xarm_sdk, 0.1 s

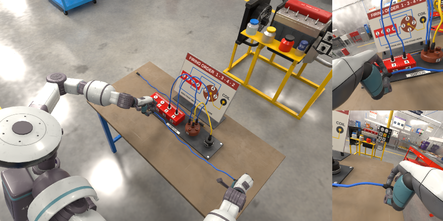R 772 -536 125, 20 25 -95, 97 -19 15, 0, tips 22 43 132, 30 71 135, 9 56 78. L 741 147 115, 17 -26 -95, -97 -22 -11, 0, tips 24 -45 132, 27 -73 135, 9 -56 78. Base. Camera 173 -640 1369, 41 46 -79, 75 -66 0
right.set_servo_cartesian([772.4, -536.4, 125.0, 170.9, -16.2, 81.5])
right.set_gripper_position(0)
right.move_thumb(22.4, 43.1, 131.9)
right.move_index(30.1, 71.2, 135.0)
right.move_middle(8.8, 55.9, 78.5)
left.set_servo_cartesian([741.4, 147.4, 115.0, -173.5, -16.7, -78.8])
left.set_gripper_position(0)
left.move_thumb(23.8, -44.7, 132.0)
left.move_index(27.3, -73.4, 134.5)
left.move_middle(8.8, -55.8, 78.3)
base.move(0.0, 0.0, 0.0)

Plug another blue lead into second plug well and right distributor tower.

right.set_servo_cartesian([774.9, -505.7, 149.1, 169.2, -25.6, 77.9])
right.move_thumb(26.1, 58.1, 125.0)
right.move_index(29.8, 57.1, 126.9)
right.move_middle(8.8, 55.4, 78.9)
left.set_servo_cartesian([750.0, 162.2, 137.5, -172.2, -25.6, -76.4])
left.move_thumb(27.1, -59.3, 125.5)
left.move_index(29.9, -59.1, 127.2)
left.move_middle(8.8, -55.3, 78.6)
base.move(-0.2, 0.1, 0.0)
